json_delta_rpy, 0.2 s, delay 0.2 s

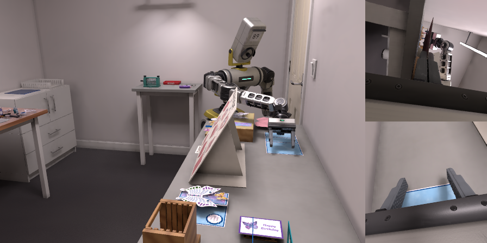R 735 -332 44, 60 -53 -60, -66 -75 0, 75. L 376 37 21, 83 -55 0, 0 0 100, 0. Base. Camera 1567 -1256 488, -84 46 -28, 48 87 -2

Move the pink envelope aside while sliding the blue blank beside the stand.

{"left": {"position": {"x": -2.6, "y": 3.4, "z": -0.1}}}
